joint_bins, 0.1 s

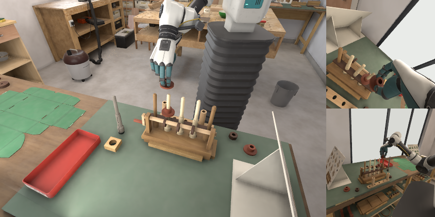R joints 19 41 111 31 -90 24, 490 -418 281, 0 0 -100, 97 -22 0, 20, tips 15 28 124, 24 63 126, 6 64 126, -10 42 58, -22 41 53. Torso joints 447. Base. Camera 1037 -431 607, -76 0 -65, -1 100 1

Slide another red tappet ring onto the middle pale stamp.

138 119 121 132 125 107 15 128 127 128 128 128 128 128 128 128 128 128 129 129 127 129 128 128 128 128
